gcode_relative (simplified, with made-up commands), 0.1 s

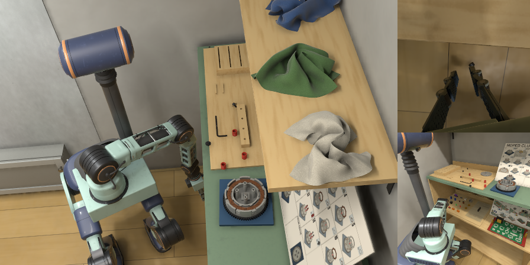R -109 406 76, 4 12 -99, 100 -8 3, 29. Base. Camera 1091 17 2109, -60 21 -77, 43 90 -9

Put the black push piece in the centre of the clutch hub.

G91 G1 X5.1 Y1.7 Z-4.0 A-0.1 B-0.9 C5.3 S29.4
